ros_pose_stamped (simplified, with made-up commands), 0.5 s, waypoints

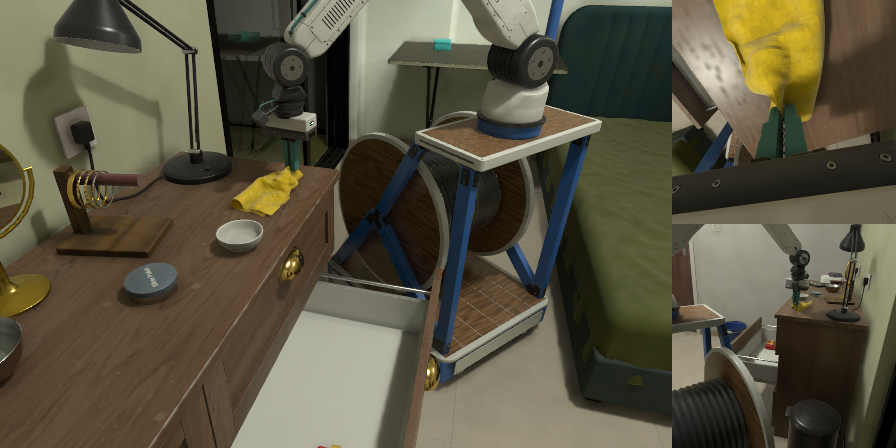R 133 -662 478, 0 0 -100, -86 -51 0, 4. Camera 1008 -1122 912, -71 47 -52, 56 83 0
pose: {position: {x: 0.1329, y: -0.6619, z: 0.4784}, orientation: {x: -0.870, y: 0.493, z: 0.000, w: 0.002}}
gripper: {position: 0.0042}

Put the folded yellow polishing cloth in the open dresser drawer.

pose: {position: {x: 0.1961, y: -0.7387, z: 0.6475}, orientation: {x: -0.870, y: 0.493, z: 0.000, w: 0.002}}
gripper: {position: 0.0066}
